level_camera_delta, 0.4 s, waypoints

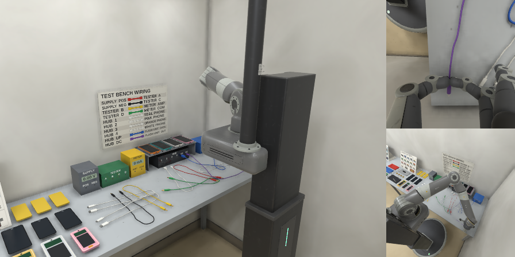R 379 689 1507, -4 100 4, -68 -5 73, 0, tips 0 -14 157, 30 106 171, 0 7 159, -30 104 171. Base. Camera 721, 0 30 96, 100 -1 0

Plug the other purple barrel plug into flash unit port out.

R501487500500500500500t500502500i500501498m500498499r500502499 B500500500
